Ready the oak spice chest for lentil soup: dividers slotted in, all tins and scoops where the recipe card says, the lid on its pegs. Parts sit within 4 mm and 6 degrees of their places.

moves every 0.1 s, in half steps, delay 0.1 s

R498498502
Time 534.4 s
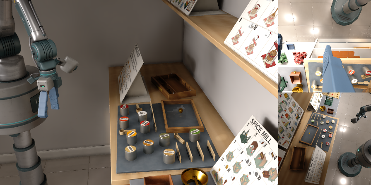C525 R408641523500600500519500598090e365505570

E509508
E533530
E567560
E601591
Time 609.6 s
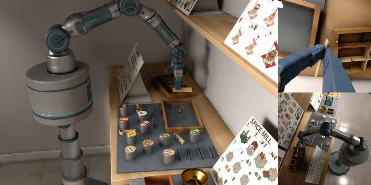C525 R554686658500600505501495600002e485555641

R514498625504458500500
R511498600504466500500
R505498568502476498500
R500498533502488499500
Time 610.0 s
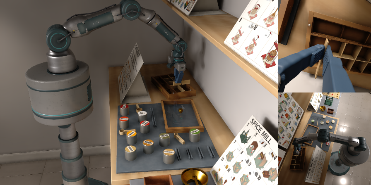C525 R557686681498600506474493596002e485563655

hold
R499496497
hold
R499498497
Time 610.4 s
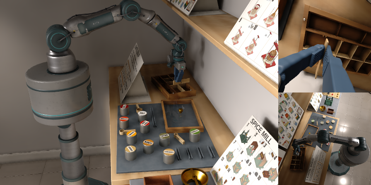C525 R557686684498600507470493595002e485564657

R499504497497500503500
R499510496494500505500
R497514495494500505500
R497514497
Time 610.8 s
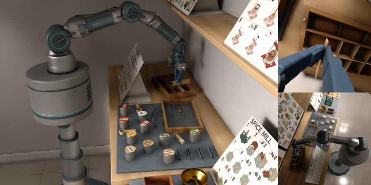C525 R557688684496600505471494595002e485567657

R496516499
R496518499
R499516497
R499508497
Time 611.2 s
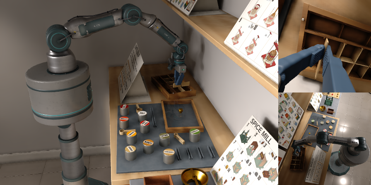C525 R557692684495600504471495595002e486570658

R501504498
R500502500501500498500
R500504500501500496500
R498510499502500492500
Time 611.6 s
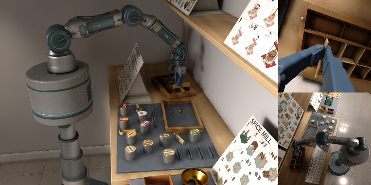C525 R557693684496600504471495595002e486572658

R499520497502500492500
R499530498502500494500
R498532499
R498522499
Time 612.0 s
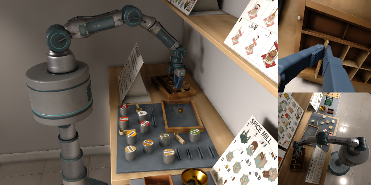C525 R557698684501600505470495595002e486572658

R496512499
R496506499
hold
hold
R498496499
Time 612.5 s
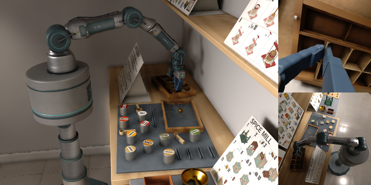C525 R557701684501600505470495595002e487574658

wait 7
R496498499500500500510
R496500499500500500508
R496502501
R497500501501500498500
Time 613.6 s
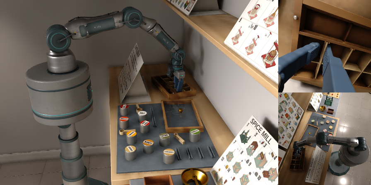C525 R557701684501600505470495595014e487574658

R498498499
hold
hold
hold
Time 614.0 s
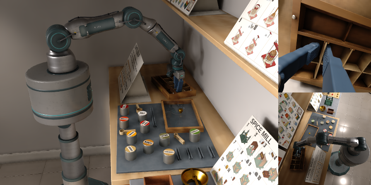C525 R557701684501600505470495595014e487574659

hold
R497496495
R498496493
hold
R497498497
hold
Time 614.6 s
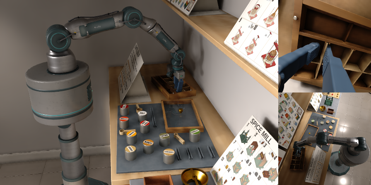C525 R557701684501600506470495595014e487574658

hold
R496470499
R497442497
R492416485
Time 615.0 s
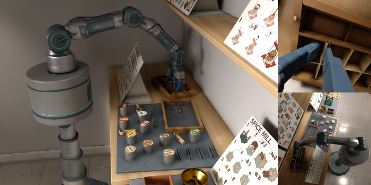C525 R557700684501600505470495595014e487573658

R480416462500500500540
R470440428499500502540
R461474398499502502540
R456498379499502502540
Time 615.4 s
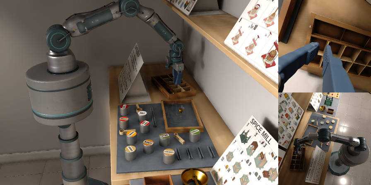C525 R554685677502600505470495595022e483557654

R454500375498500501500
R452500375
R450500376
R451500374
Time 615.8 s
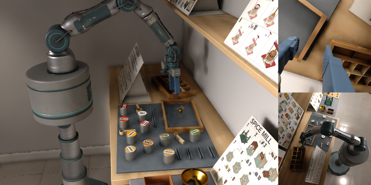C525 R545685652501600505470496595062e482548640

R453502375498500501500
R455502375
R452502376
R452500376497500501500
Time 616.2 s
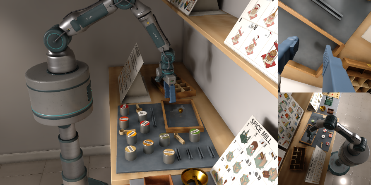C525 R536686626501600504470496595062e480543625

R452500376496500501500
R452502376
R452502378
R452500378
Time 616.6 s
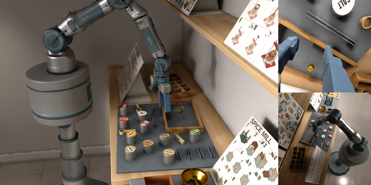C525 R526687601501600503470497595062e477541609

R454500377
R454500377496500501500
R454500379
R454500379
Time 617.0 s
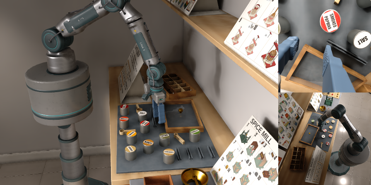C525 R517688575501600503470498595062e472541593

R454502379
R453502381497500501500
R457500388
R467498412496500501500
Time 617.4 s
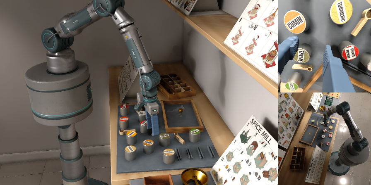C525 R508688550501600502470498595062e465543578

R477500440
R487498473
R494498492
hold
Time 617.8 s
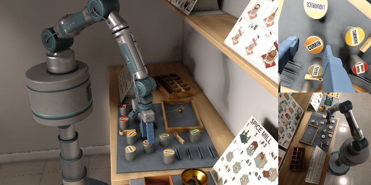C525 R503689536500600501470499595062e461545570

hold
hold
hold
R498496506
hold
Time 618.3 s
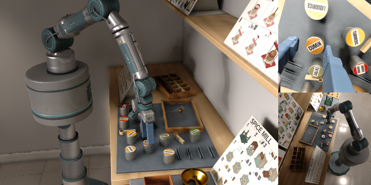C525 R503689536500600500470500595062e461545570

hold
hold
R499504502
R499512502
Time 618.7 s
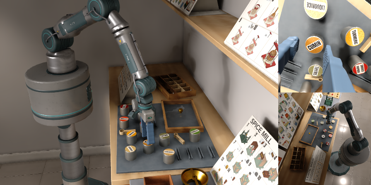C525 R503689537500600500470500595062e461545571

R499522502
R500524500
R498524499
R498518499500502500460
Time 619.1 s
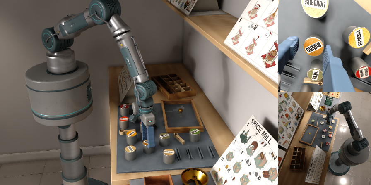C525 R503694537500600500470500595062e462548570

R498508499500502500460
R498502499500500500460
R498498499500500500460
R498498501500500500490
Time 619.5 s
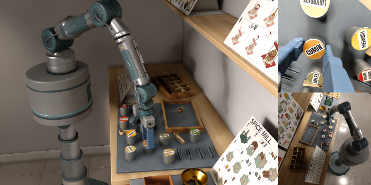C525 R503696536500600500471500596050e463551569

R498498501498500499490
R498498501498500499490
hold
hold
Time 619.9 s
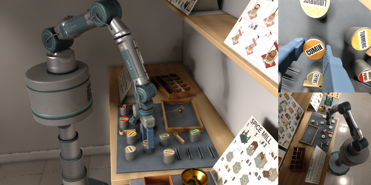C525 R503696536500600500471500596049e463551569

hold
R498470506
R502442513
R513418541500498500500
R522420573500496500500
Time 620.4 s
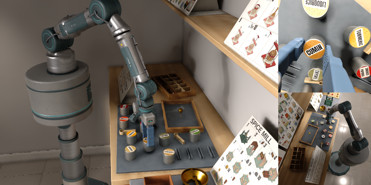C525 R504691537500600500471500596049e462546571

R533444604500496500500
R537474621502496501500
R539494626502494501500
R540498627
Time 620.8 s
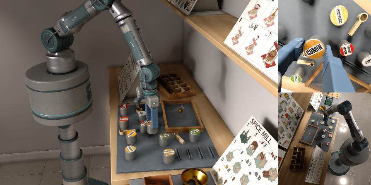C525 R510680556500600499469501595049e464536584

R541498628501494498500
R540496628
R541496629502494501500
R542498629
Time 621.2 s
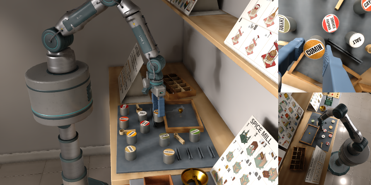C525 R519680581500600499465501594049e470534599

R541498629503494499500
R540498629501494498500
R539498630
R537498630501496498500
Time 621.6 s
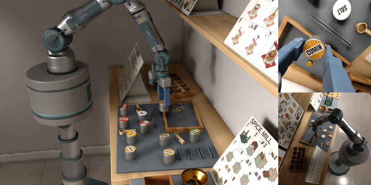C525 R527680607500600499462500592049e475535616

R532498631503494499500
R527498631503494499500
R520498633502496501500
R514498634500496500500
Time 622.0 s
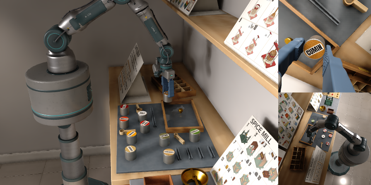C525 R535680634500600500459500591049e478538632

R509500634501494498500
R503500634501494498500
R502498634503496499500
R501498632502496501500
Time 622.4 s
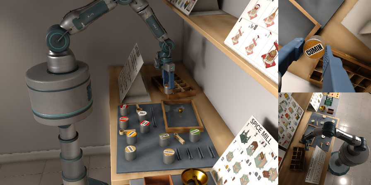C525 R537680662500600499456501590049e477542648

R501498632502494501500
R500500632501494498500
R500500633501494498500
R500498632
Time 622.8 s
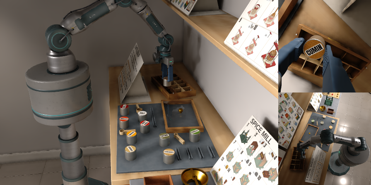C525 R538680689500600499453501588049e476548664

R501498631503496499500
R500498631503494499500
R499500628503494499500
R499498620503496499500
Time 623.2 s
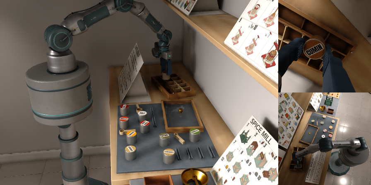C525 R538681717500600499450501586049e473558678

R499498595503496499500
R499496564
R497498531
hold
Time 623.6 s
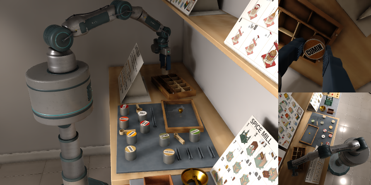C525 R538681738500600500447500585049e471570687

R499496497500500500500
hold
hold
hold
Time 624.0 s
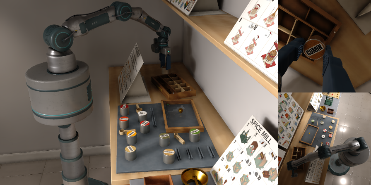C525 R538681739500600500447500585049e471571688

hold
R496496495
R497496493
hold
R499496494
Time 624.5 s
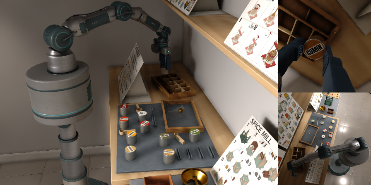C525 R538681739500600500447500585049e471571688

R498496496
hold
R497500498
R497512498
R497522498
R497528498
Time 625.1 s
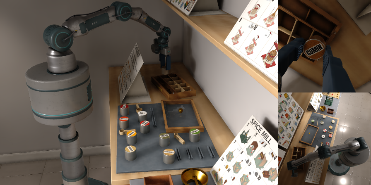C525 R538682738500600500447500585049e471572688

R498526496
R498528496501500498500
R498530496
R498530496
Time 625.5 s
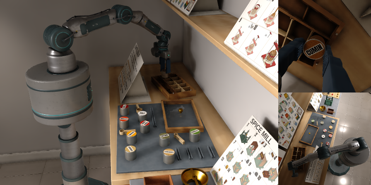C525 R538689738500600500447500585049e472576688

R498524496
R498518496
R497510498
R497504498
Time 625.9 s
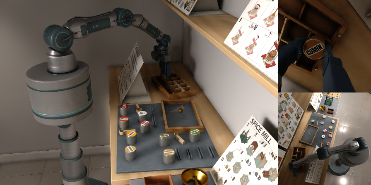C525 R538695738500600500447500585049e472580689

hold
hold
R497498498500500500510
R497498498500500500507
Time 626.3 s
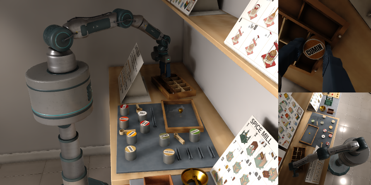C525 R538695738500600500447500585049e472581689

hold
hold
hold
hold
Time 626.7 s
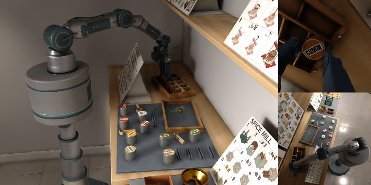C525 R538696738500600500447500585057e472582689

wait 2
R497468498
R497440493500500500505
R496426469
R493442435
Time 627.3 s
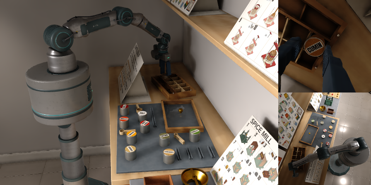C525 R538690738500600500447500585057e472576689

R496466401
R496488377
R496502363
R492504361
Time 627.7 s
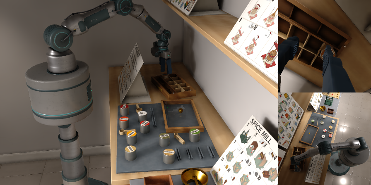C525 R537683721500600500447500585062e473560680

R492502361500500500500
R494502362
R495502360
R494504362
